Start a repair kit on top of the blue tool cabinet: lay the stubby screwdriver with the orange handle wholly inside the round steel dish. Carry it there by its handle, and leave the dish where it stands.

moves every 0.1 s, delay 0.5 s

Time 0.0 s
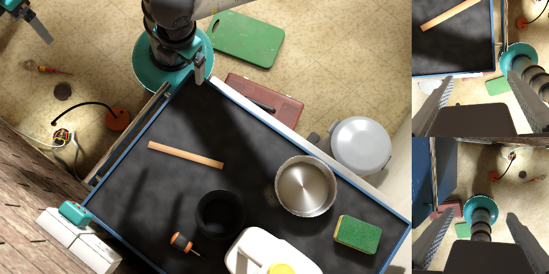C576 R410687354500600500420500560080e386640416 L487693334500600499420500560080e544649368

hold
L502504498499498501500
L504510495496496503500
L506517490494493504500
L507522486491490505500e516535499
L506525483489488506500e516530505
L505525481489488506500e514517511
L505524479489488505500
L504524477488487505500
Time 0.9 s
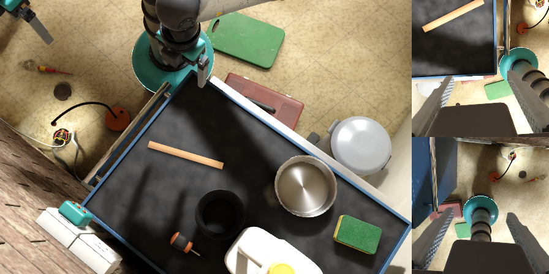C576 R410687354500600500420500560080e386640416 L489696332497600495418500557080e546652368

L502523475488487504500
L499521473487487503500
L497519471487488503500
L495516470487488503500
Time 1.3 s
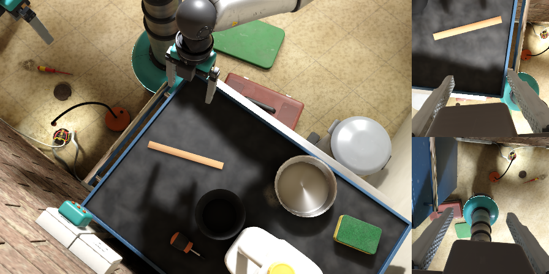C576 R410687354500600500420500560080e386640416 L491707324490597479409500541080e553664370

L494514469487487502497
L492512468487487501500
L492509468487487500500
L491507468486487500500
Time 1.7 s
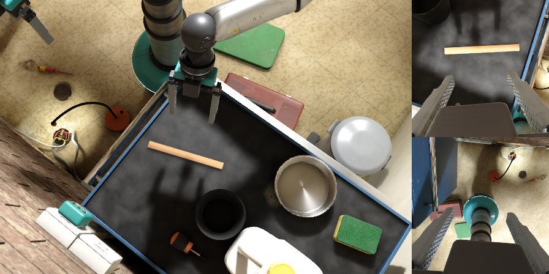C576 R410687354500600500420500560080e386640416 L491717313491591459403500523080e555664373

L490505466488487499497
L489505463491486499500
L487505461494484499500
L486505459497483499500
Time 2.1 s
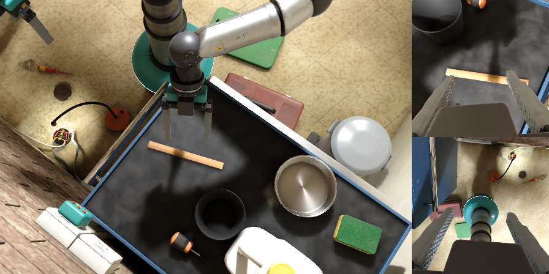C576 R410687354500600500420500560080e386640416 L488723299498581442400500504077e552672365

L487504457499482499500
L489504456499482499500e444505479
L491504458499483499497
L495503461499485500500
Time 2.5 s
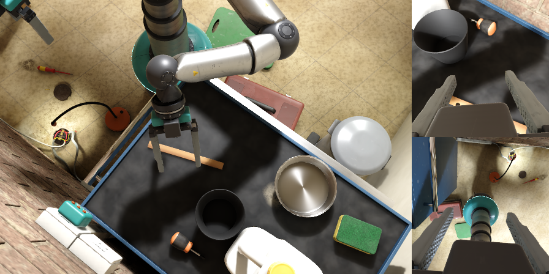C576 R410687354500600500420500560080e386640416 L484725284512572431401499483074e539697353

L499503468499488500500
L502503477499491499500
L503502487
L502500494499499500500
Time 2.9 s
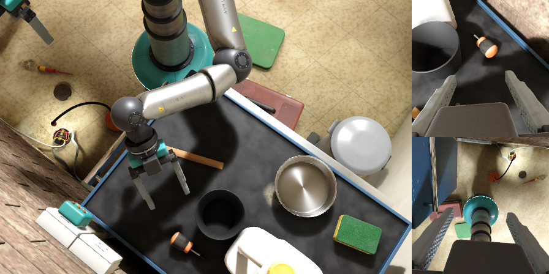C576 R410687354500600500420500560080e386640416 L479728266530571437410500457074e515707343

hold
hold
hold
L503506495
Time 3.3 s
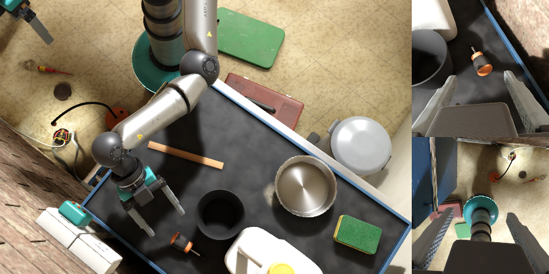C576 R410687354500600500420500560080e386640416 L478729254541571443418501442071e496704339

L506512489
L509517485501499501500
L510519484
L510519486500500500500
L508517488
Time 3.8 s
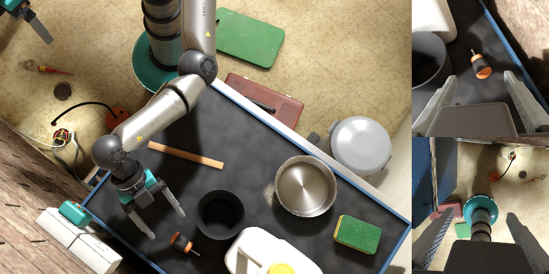C576 R410687354500600500420500560080e386640416 L478729253541570442419500442071e495703338

L506514490
L504512493
L503508496
L503505497
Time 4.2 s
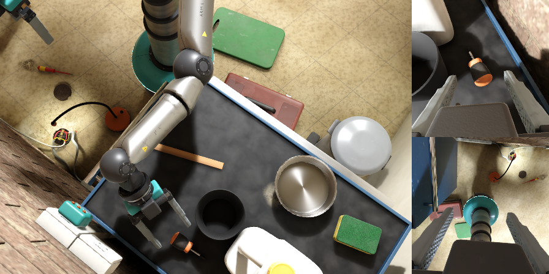C576 R410687354500600500420500560080e386640416 L482736247541571443419500441071e492703338

hold
hold
hold
hold
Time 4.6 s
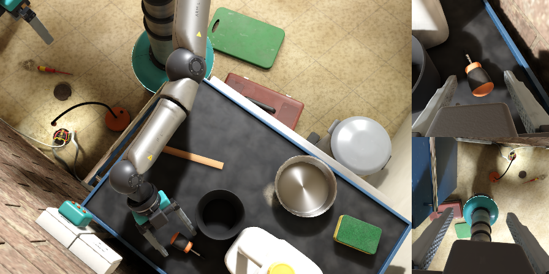C576 R410687354500600500420500560080e386640416 L485743243541571443419500441071e488702338

L500500500500500500460
L500500500500500500460
L500500500500500500460
L500500500500500500460
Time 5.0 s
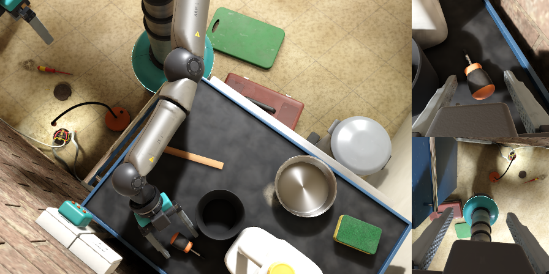C576 R410687354500600500420500560080e386640416 L485744242541571443419500441071e488702338

L500500500500500500460
L500500500500500500460
L499499500
L497490504
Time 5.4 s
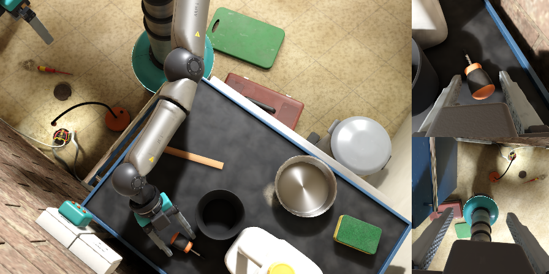C576 R410687354500600500420500560080e386640416 L485744242541571443419500441052e488702338

L494478509
L493466517
L492459525
L498461533
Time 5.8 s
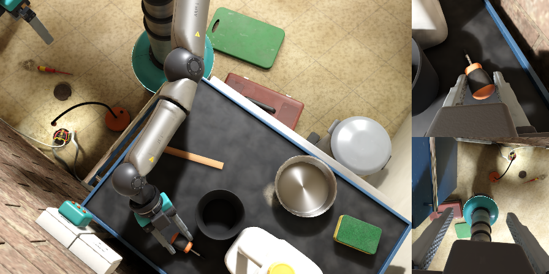C576 R410687354500600500420500560080e386640416 L485744242541571443419500441039e488702338

L505469541e534502503
L516480545e541504506
L524490546e545504510
L533496542
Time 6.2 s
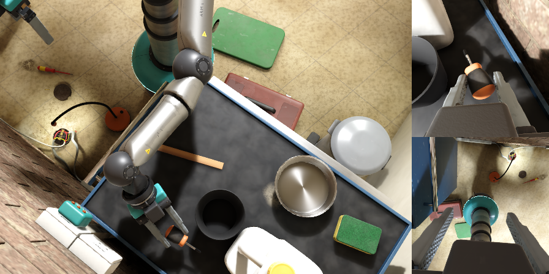C576 R410687354500600500420500560080e386640416 L483733248541571443419500442039e492702338

L541498536
L548500528
L550501521
L547502514
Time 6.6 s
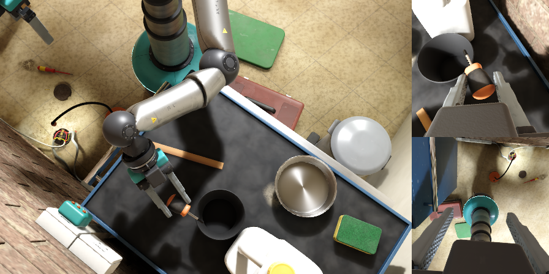C576 R410687354500600500420500560080e386640416 L486721265541570442419499442039e507704340

L542502509
L541503505e535433528
L545505503e524426530
L552507500
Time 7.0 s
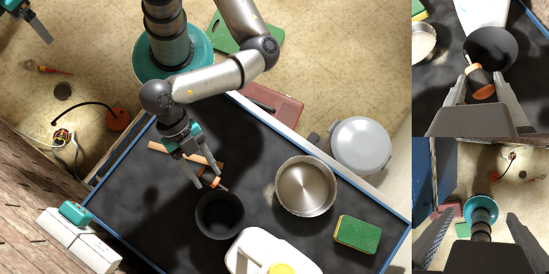C576 R410687354500600500420500560080e386640416 L504721279541570442419500442039e530702348

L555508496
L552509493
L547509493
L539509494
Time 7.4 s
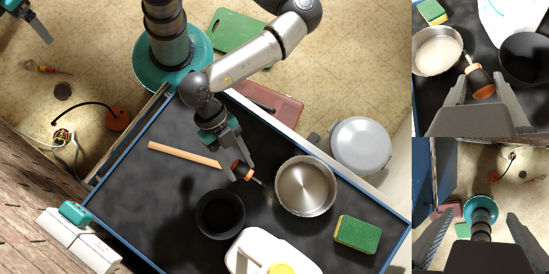C576 R410687354500600500420500560080e386640416 L523722283541570442419500442039e548682359

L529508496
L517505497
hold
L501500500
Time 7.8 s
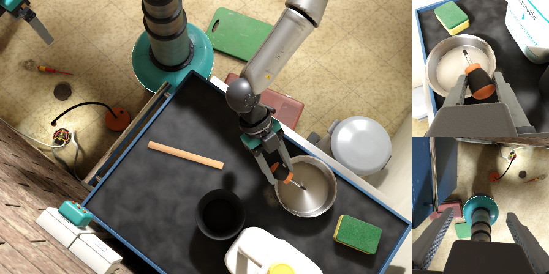C576 R410687354500600500420500560080e386640416 L546726281541571443419500441037e553663370

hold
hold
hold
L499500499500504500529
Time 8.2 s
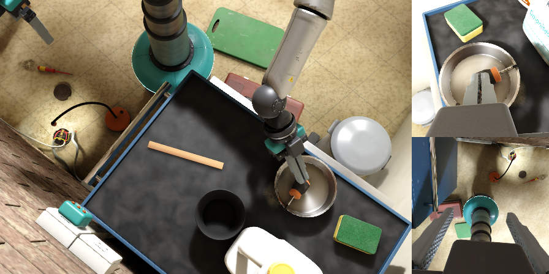C576 R410687354500600500420500560080e386640416 L557729279541571443419500442000e553661372

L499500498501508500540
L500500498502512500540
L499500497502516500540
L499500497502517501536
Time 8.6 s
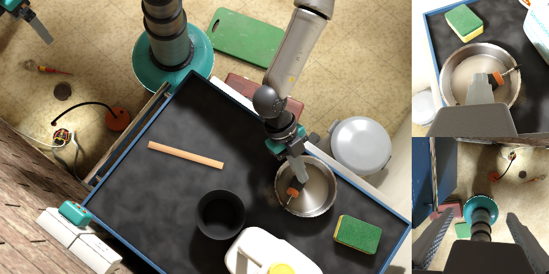C576 R410687354500600500420500560080e386640416 L557729279541571443419500442000e553661372

L498500497502518501500
L498500498502518500500
L498500498502518500500
L499500498502518500500
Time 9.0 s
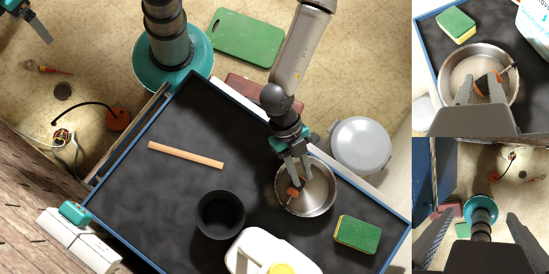C576 R410687354500600500420500560080e386640416 L556729279533572439412501453025e554659374

L499499497502518500500
L498500498502518500500
L498500498502518500500
L497500498502518500500
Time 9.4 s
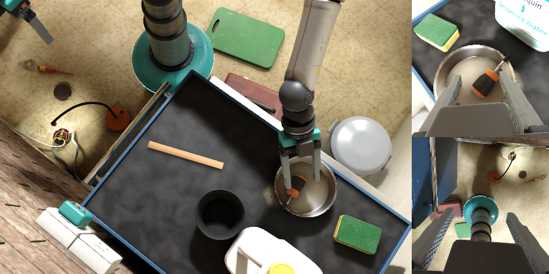C576 R410687354500600500420500560080e386640416 L556729278516574434402502479057e554656377

L497500499502518499500
L498500499502519499500
L498500499502519500500
L498500499502518500500
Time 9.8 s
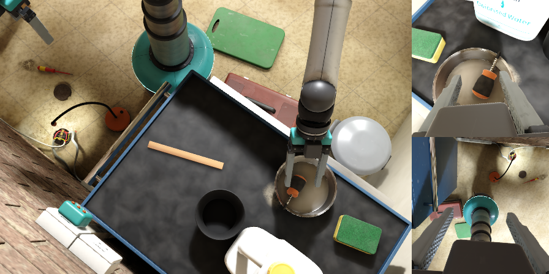C576 R410687354500600500420500560080e386640416 L555729277498575434400502505057e557660379

L499500499502518499500
L499499500501516500500
L499499500501514500500
L500500500501511499500
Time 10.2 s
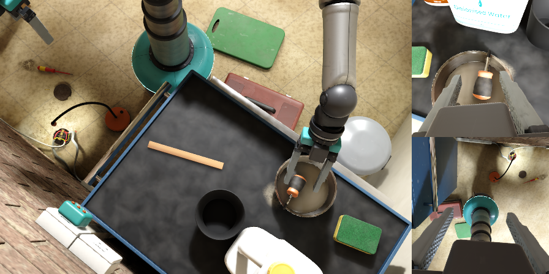C576 R410687354500600500420500560080e386640416 L555728276481577439405501531057e559669379

L500500500501507500500
hold
L500501500500501500500
hold
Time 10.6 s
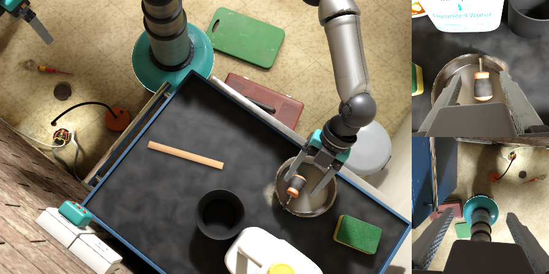C576 R410687354500600500420500560080e386640416 L554728276467578448416500554057e558676373

hold
L501503501500497499500
L502507502500494499500
L502510503501492499500
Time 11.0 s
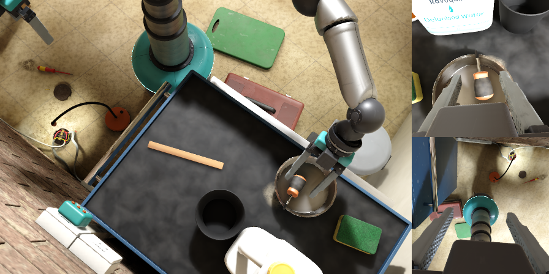C576 R410687354500600500420500560080e386640416 L554728276462579452421500561057e555678369

L501512502501493500500
L500515501500496500500
L500517501
L500515501
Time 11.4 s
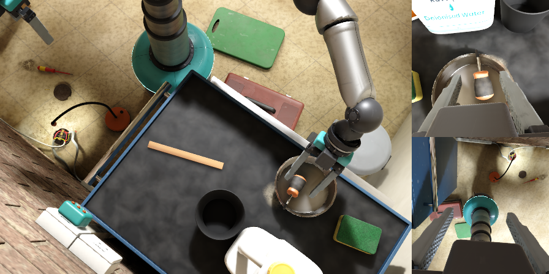C576 R410687354500600500420500560080e386640416 L554729276464579451420500559057e555678369

L500512500
L500508500
L500505500
hold
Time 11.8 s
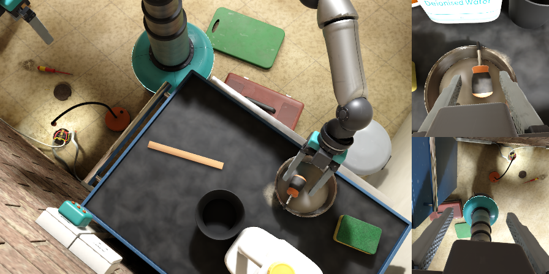C576 R410687354500600500420500560080e386640416 L554735277468580448415500553057e557677372

hold
hold
L500500500500500500460
L500500500500500500460
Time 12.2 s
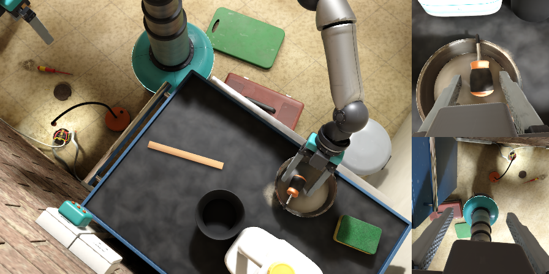C576 R410687354500600500420500560080e386640416 L555740277468580448415500553057e557678372

L500500500500500500460
L500500500500500500460
L500500500500500500464
hold
L501497500501499500500
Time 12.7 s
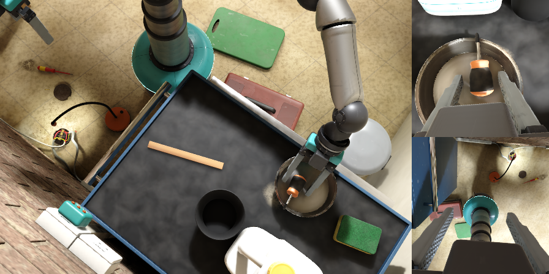C576 R410687354500600500420500560080e386640416 L555740277468580448415500553048e557678371

L502491501502499499500
L505488504505499497500
L509490507511498494500
L513494508514496492500
L514499507513496492500
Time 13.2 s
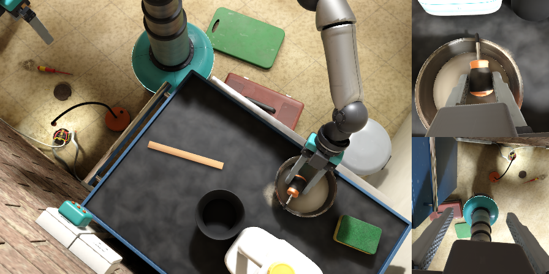C576 R410687354500600500420500560080e386640416 L555740277468580448415500553035e557678371

L512501506510497494500
L509501505507498496500
L505500503504499498500
hold
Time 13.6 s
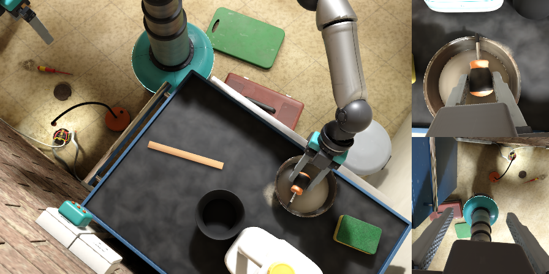C576 R410687354500600500420500560080e386640416 L557736278473585455414500551035e556677370

L500500500
L500500500500500500500
hold
hold
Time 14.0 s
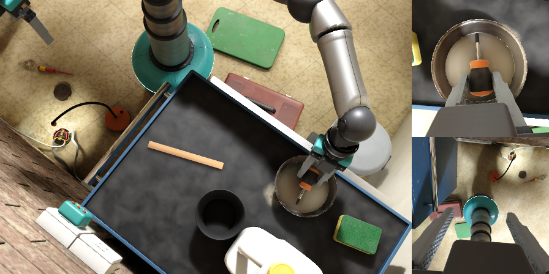C576 R410687354500600500420500560080e386640416 L562736281483593469412500547035e552679365

L499504500
L499509500
L500510500
L500509500
L500507500
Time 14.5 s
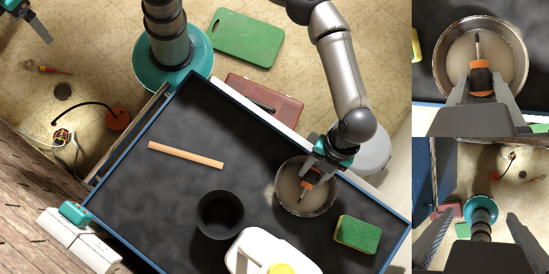C576 R410687354500600500420500560080e386640416 L562736282484594470411500546035e552680364

L499504500
hold
hold
L500501500500500500511
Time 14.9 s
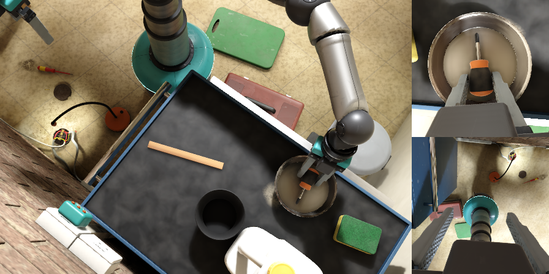C576 R410687354500600500420500560080e386640416 L562740281484594470411500546035e552680364

hold
hold
hold
L500499500
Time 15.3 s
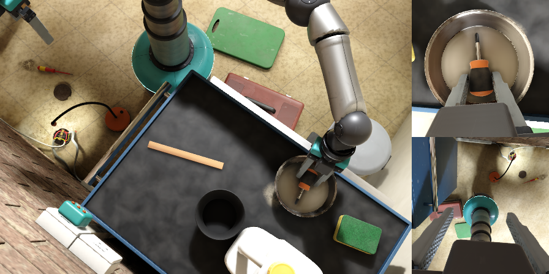C576 R410687354500600500420500560080e386640416 L562741281484594470411500546035e552680364

L500493501
L500486501
L500474502
L500465504500500499522
L496460509
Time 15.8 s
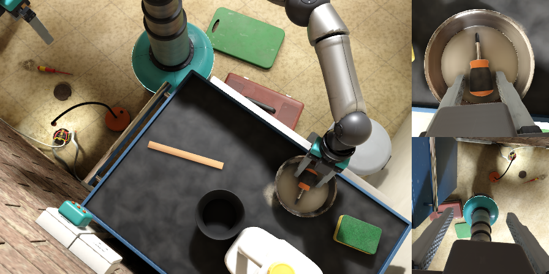C576 R410687354500600500420500560080e386640416 L562741281484594470411500546046e552680364

L491460515500500500529
L489465520
L487472522
L489481517
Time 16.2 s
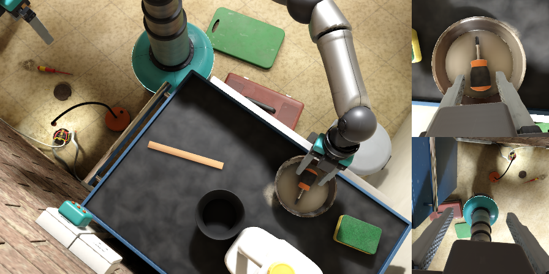C576 R410687354500600500420500560080e386640416 L562733282484594470411500546047e552679365

L493489511
L496495505
hold
hold
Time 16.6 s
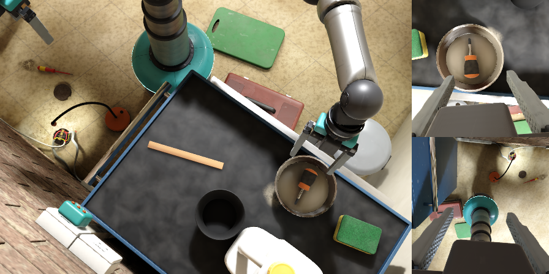C576 R410687354500600500420500560080e386640416 L558717289485594470411501546080e556673372

hold
hold
hold
hold
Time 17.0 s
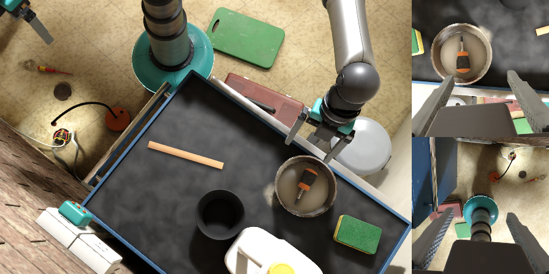C576 R410687354500600500420500560080e386640416 L555713294485594470411501546080e559670377

hold
hold
hold
hold
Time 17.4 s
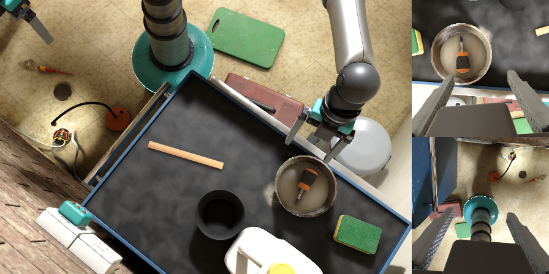C576 R410687354500600500420500560080e386640416 L555713294485594470411500546080e559670377

hold
hold
hold
hold
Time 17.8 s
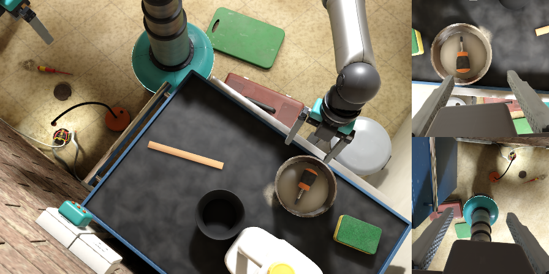C576 R410687354500600500420500560080e386640416 L555713293485594470411500546080e559670377

done
